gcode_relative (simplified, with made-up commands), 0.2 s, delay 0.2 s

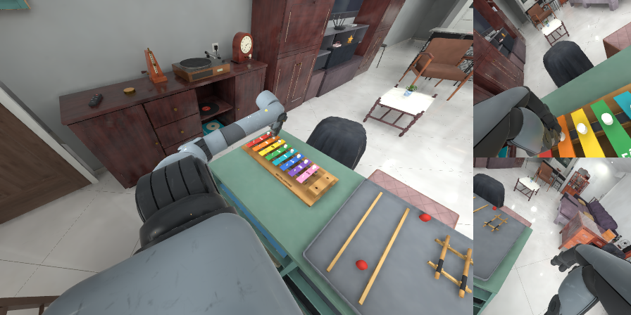R 336 -502 365, 0 0 -100, 100 0 0, 96, tips 17 -13 122, 29 106 123, 6 107 125, -18 107 121. L 570 558 75, -6 -4 -100, -93 -36 7, 0, tips 16 -42 123, 24 -51 124, 6 -49 124, -13 -41 63. Base. Head 62 46. Camera 88 70 576, 33 61 -72, 88 -47 0

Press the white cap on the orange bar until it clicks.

T2 G91 G1 X-0.7 Y-1.0 Z-12.5 A-0.7 B1.3 C0.2 S0.0
T2 M100 (thumb) 0.4 -2.1 -1.3
T2 M100 (index) 0.0 1.1 -0.3
T2 M100 (middle) 0.0 1.7 -0.3
